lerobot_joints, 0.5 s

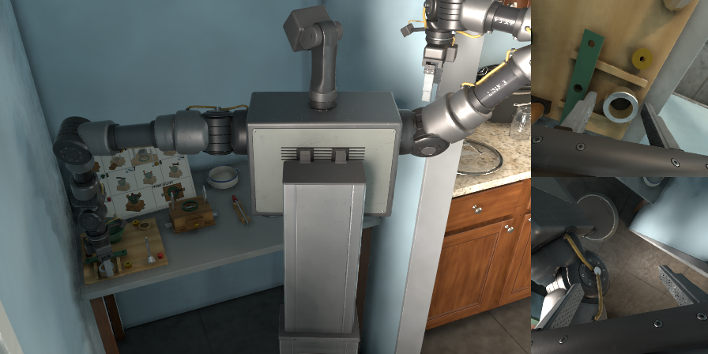R joints 27 141 43 140 -50 83 118, 162 -280 644, 0 0 -100, 92 -38 0, 110. L joints 69 92 -142 89 -17 2 -150, 138 682 31, 0 0 -100, -84 -54 0, 66. Torso joints 898. Base. Camera -1101 55 1201, 83 6 -55, 6 -100 -3
{"right_j1.pos": 27.0, "right_j2.pos": 141.3, "right_j3.pos": 43.2, "right_j4.pos": 140.0, "right_j5.pos": -49.7, "right_j6.pos": 83.1, "right_j7.pos": 118.3, "right_grip.pos": 100, "left_j1.pos": 69.3, "left_j2.pos": 91.6, "left_j3.pos": -141.9, "left_j4.pos": 88.8, "left_j5.pos": -17.4, "left_j6.pos": 1.7, "left_j7.pos": -149.5, "left_grip.pos": 60, "t1.pos": 898.5, "forward.pos": 0.0, "left.pos": 0.0, "turn_left.pos": 0.0}

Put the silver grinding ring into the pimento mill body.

{"right_j1.pos": 26.9, "right_j2.pos": 141.3, "right_j3.pos": 43.2, "right_j4.pos": 140.0, "right_j5.pos": -49.6, "right_j6.pos": 83.1, "right_j7.pos": 118.3, "right_grip.pos": 100, "left_j1.pos": 69.2, "left_j2.pos": 91.6, "left_j3.pos": -141.9, "left_j4.pos": 88.9, "left_j5.pos": -17.1, "left_j6.pos": 1.6, "left_j7.pos": -149.4, "left_grip.pos": 23, "t1.pos": 898.5, "forward.pos": 0.1, "left.pos": 0.0, "turn_left.pos": 0.0}
